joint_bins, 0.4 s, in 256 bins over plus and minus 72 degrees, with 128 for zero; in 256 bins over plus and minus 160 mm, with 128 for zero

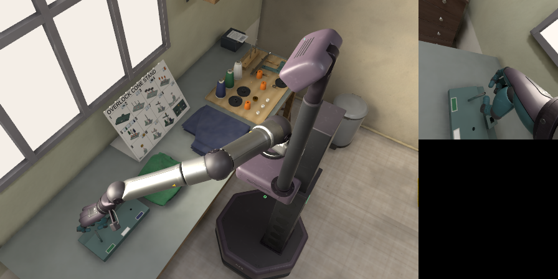R joints -78 72 -48 48 -124 -33 167, 456 664 138, 6 6 -100, 64 76 9, 12, tips 18 28 107, 17 66 108, 7 43 71, -10 41 62, -22 40 56. Torso joints 709. Base. Camera -177 860 1363, 33 -51 -79, -83 -55 1

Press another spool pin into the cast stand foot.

124 105 136 160 129 135 106 28 128 128 128 128 128 128 128 129 129 128 128 129 129 127 131 128 128 128 128
